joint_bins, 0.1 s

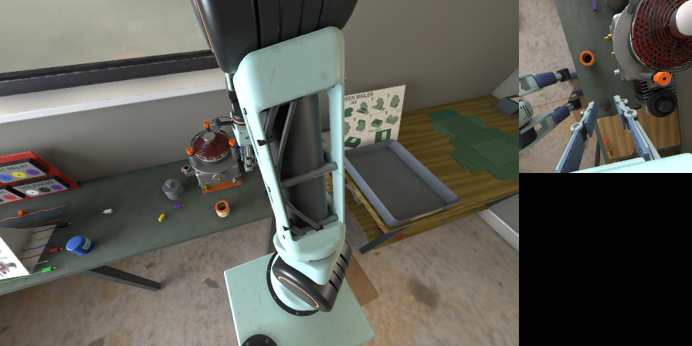R joints -36 16 -39 120 14 47 80, 424 9 1033, 1 0 -100, 100 -2 1, 40. Torso joints 410. Base. Camera -10 111 1539, 57 -20 -79, -33 -94 0

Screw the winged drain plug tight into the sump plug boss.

134 128 122 136 132 121 108 74 128 128 128 128
